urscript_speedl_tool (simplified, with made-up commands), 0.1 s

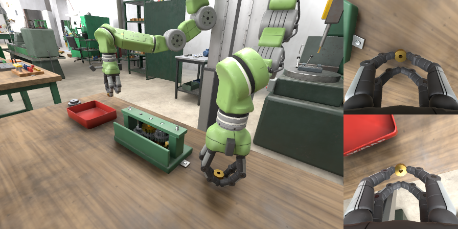R -279 273 799, 0 100 0, -56 0 83, 21, tips 18 -18 147, 18 19 147, -18 6 142, -18 -5 142. L 129 317 310, 0 100 0, 98 0 -20, 22, tips 18 18 147, 18 -19 146, -18 -5 142, -18 6 142. Base. Camera 1176, 1 44 90, 100 -3 0

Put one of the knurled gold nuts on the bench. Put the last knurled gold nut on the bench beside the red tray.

right: speedl(in_tool([-0.001, 0.001, 0.125, -0.01, -0.02, 0.11]), a=5)
right: rq_move(242)
right: set_thumb([0.000, 0.000, 0.000])
right: set_index([0.000, 0.000, 0.000])
right: set_middle([0.000, 0.000, 0.000])
right: set_ring([0.000, 0.000, 0.000])
left: speedl(in_tool([0.000, 0.000, 0.000, 0.00, 0.00, 0.00]), a=5)
left: rq_move(241)
left: set_thumb([0.000, 0.000, 0.000])
left: set_index([0.000, 0.000, 0.000])
left: set_middle([0.000, 0.000, 0.000])
left: set_ring([0.000, 0.000, 0.000])
set_base([0.000, 0.000, 0.00])
